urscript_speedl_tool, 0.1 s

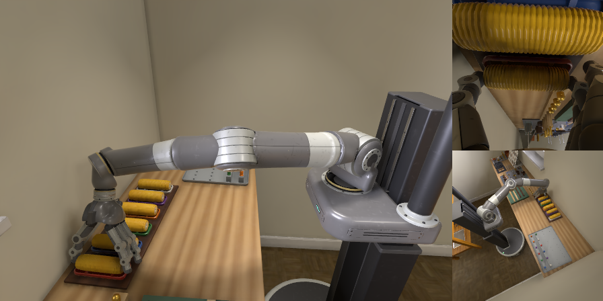R -363 607 529, -5 91 -42, 99 0 -12, 135, tips 0 -82 176, 30 97 176, 0 76 179, -30 96 176. Base. Camera 660, 0 43 90, 100 -1 0

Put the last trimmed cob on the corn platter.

speedl(in_tool([0.000, 0.000, 0.000, 0.00, 0.00, 0.00]), a=5)
rq_move(21)
set_thumb([0.000, -0.011, 0.009])
set_index([0.000, 0.000, 0.000])
set_middle([0.000, 0.018, 0.001])
set_ring([0.000, 0.000, 0.000])
set_base([0.000, 0.000, 0.00])
